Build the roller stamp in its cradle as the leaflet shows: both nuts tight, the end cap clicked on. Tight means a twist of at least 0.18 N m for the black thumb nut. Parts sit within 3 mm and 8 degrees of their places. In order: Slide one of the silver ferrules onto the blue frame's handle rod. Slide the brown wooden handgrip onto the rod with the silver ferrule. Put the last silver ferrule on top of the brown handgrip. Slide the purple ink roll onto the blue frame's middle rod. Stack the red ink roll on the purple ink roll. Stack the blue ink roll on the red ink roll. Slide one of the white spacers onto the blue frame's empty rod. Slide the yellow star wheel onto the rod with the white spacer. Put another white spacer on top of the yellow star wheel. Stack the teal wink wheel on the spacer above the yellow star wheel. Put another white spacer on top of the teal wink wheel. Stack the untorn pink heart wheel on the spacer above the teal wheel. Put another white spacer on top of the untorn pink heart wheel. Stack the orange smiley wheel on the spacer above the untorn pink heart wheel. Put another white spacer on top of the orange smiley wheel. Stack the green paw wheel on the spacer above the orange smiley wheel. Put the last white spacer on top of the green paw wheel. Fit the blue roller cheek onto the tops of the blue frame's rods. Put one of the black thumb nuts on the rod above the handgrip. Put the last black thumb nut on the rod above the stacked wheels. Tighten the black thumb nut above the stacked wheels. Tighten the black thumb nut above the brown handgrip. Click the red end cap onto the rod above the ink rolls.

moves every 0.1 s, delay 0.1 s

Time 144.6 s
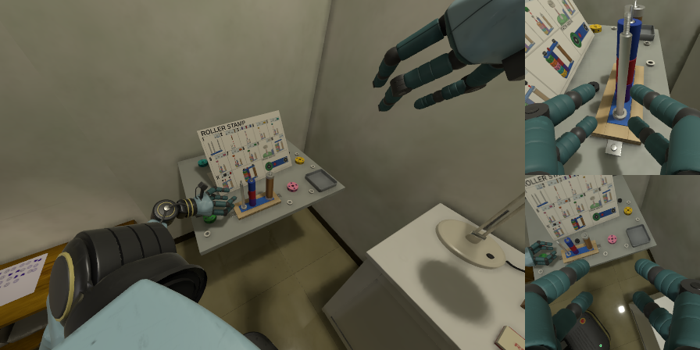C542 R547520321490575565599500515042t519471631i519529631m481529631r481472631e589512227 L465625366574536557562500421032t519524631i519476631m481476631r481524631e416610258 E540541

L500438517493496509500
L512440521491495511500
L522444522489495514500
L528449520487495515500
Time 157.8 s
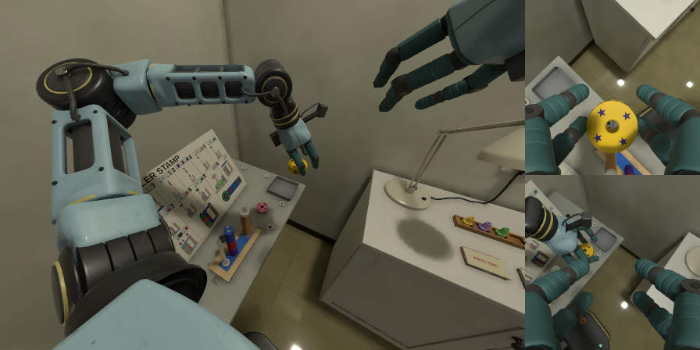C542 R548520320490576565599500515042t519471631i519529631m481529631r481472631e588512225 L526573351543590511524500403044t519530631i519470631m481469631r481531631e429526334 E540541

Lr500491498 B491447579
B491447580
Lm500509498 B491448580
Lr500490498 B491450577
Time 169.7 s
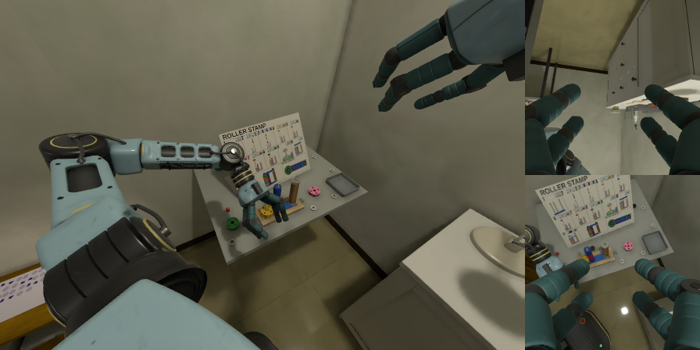C542 R547520321490576565599500515042t519471631i519529631m481529631r481472631e589512226 L502608322552560439568514571060t519538631i519462631m481462631r481537631e408554325 E540541

L455522510448446546500e486481482
L453519513448445543500e485483479
L451518514447444539500e484485476
L450516514447444534500e484488475
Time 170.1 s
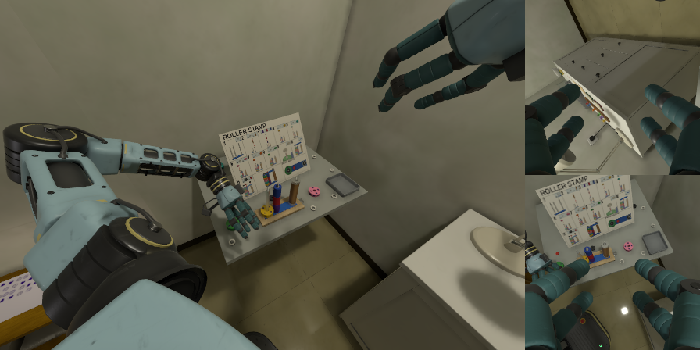C542 R547520321490575565599500515042t519471631i519529631m481529631r481472631e589512226 L487615327562551441493579561060t519538631i519462631m481462631r481537631e403546319 E540541

L449516512447444529500e483492472
L450515510448445525500e483495470
L451516507449447520500e483498468
L453516504451450514500e485501470
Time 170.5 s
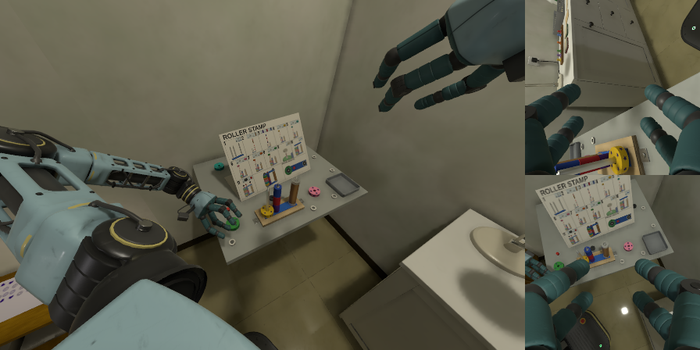C542 R548520321490576565599500515042t519471631i519529631m481529631r481472631e589512226 L470620332580544460446583483060t519538631i519462631m481462631r481537631e397542310 E540541

L456516500453453509500e486503470
L460516497456457506500e488505472
L464516494459461503500e489507472
L469516493464466500500e491507475
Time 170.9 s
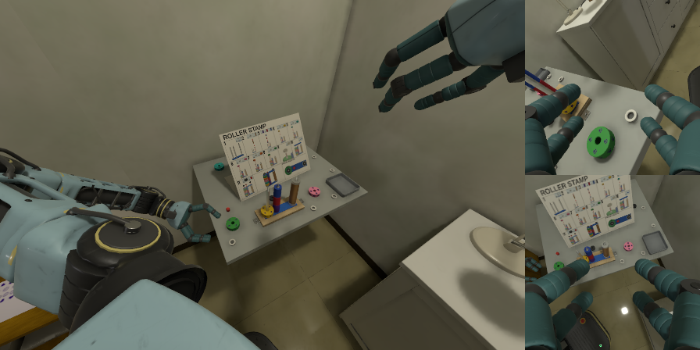C542 R548520321490576565599500515042t519471631i519529631m481529631r481472631e589512226 L455626334591538486467548418060t519538631i519462631m481462631r481537631e392543299 E540541

L473514492469470498500e493507479
L478513491474475498500e495506483
L483511491478480498500e496505486
L488508493483485498500e497505489
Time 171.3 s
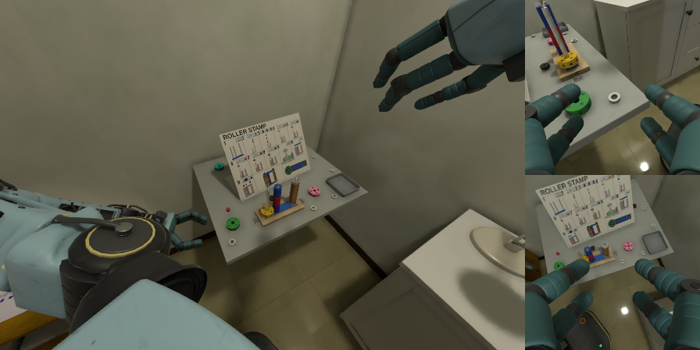C542 R548520321490576565599500515042t519471631i519529631m481529631r481472631e589512226 L446631332594535505500513401060t519538631i519462631m481462631r481537631e390545292 E540541

L492505494489490498500e498504493
Le499502496
L498501498498498500500
L500500499
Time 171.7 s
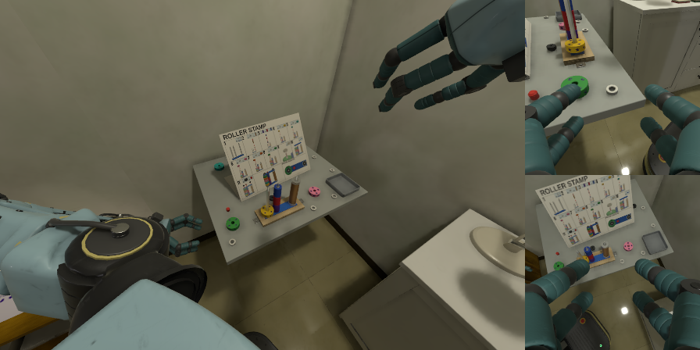C542 R548520321490576565599500515042t519471631i519529631m481529631r481472631e589512226 L443633331593534512512500401060t519538631i519462631m481462631r481537631e389547288 E540541

hold
hold
L502499499
L510500500
L521501501
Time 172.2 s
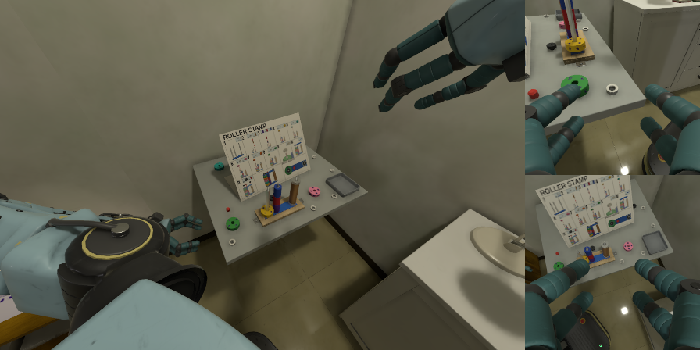C542 R548520321490576565599500515042t519471631i519529631m481529631r481472631e589512226 L443633331593534511512500401060t519538631i519462631m481462631r481537631e389547288 E540541

L535502503
L544503504501500500500
L549504505
L548504505e502516513
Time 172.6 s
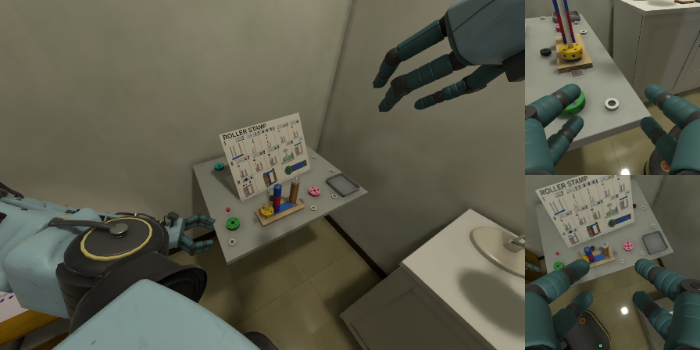C542 R548520321490576565599500515042t519471631i519529631m481529631r481472631e589512226 L455634332593534512512500401060t519538631i519462631m481462631r481537631e389548291 E540541

L542504504
L532502503500500500500
L519501501
L509500500
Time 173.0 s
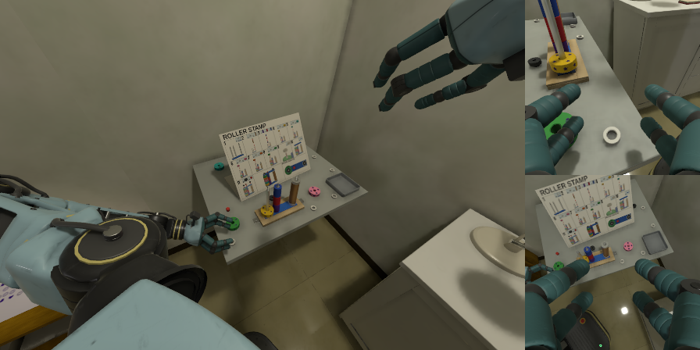C542 R548520321490576565599500515042t519471631i519529631m481529631r481472631e589512226 L469635334593534511512500401060t519538631i519462631m481462631r481537631e390553295 E540541

hold
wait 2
L500502499t500488500i500512500m500512500r500489501
L500504499
L500505499t500499500i500502500m500502500r500498500
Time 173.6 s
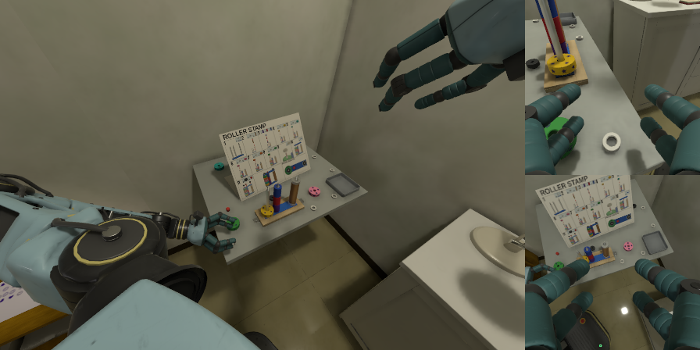C542 R548520321490576565599500515042t519471631i519529631m481529631r481472631e589512226 L470636334593534511512500401056t519536631i519464631m481463632r481536631e390553296 E540541

L500506499t500491498i500514497m500514497r500485497
L500506499t500497500i500503500m500503500r500497500e503501509
L500506499t500488498i500515497m500515497r500485497e503499510
L500506498t500501501i500498501m500498501r500502501e504500511
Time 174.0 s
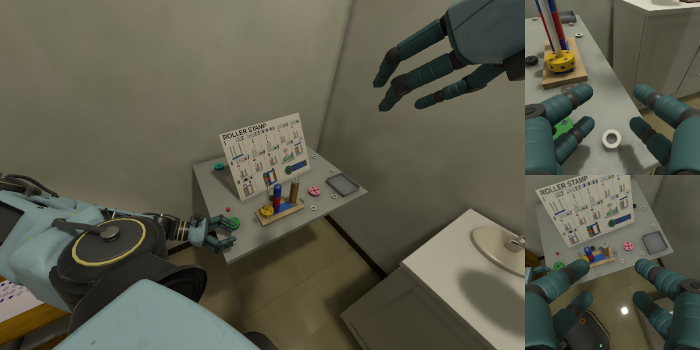C542 R548520321490576565599500515042t519471631i519529631m481529631r481472631e589512226 L470638334593534511512500401033t519525631i519476630m481476631r481524630e390555298 E540541

L500506498e504501510
L500506499t500504501e503500509
L500506499e504501510
L500507499m500499500e504502510
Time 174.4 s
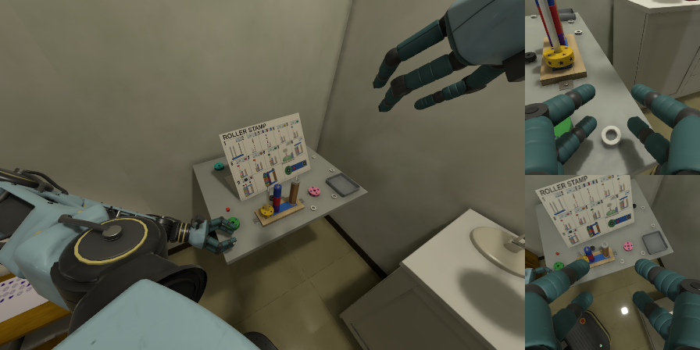C542 R548520321490576565599500515042t519471631i519529631m481529631r481472631e589512226 L470640334593534511512500401034t519526631i519475631m481475631r481524631e392555302 E540541

L500509499r500501500e505503512
L500513499e508505517
L500516499e511507521
L501513499e509505517
